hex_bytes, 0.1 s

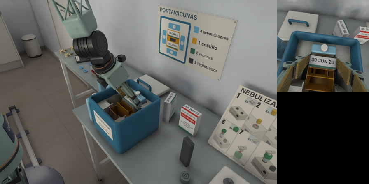R -47 533 670, 34 90 28, 64 0 -77, 98. Camera 712, -1 59 80, 100 2 0

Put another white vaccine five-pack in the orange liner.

8238007B6800800800721
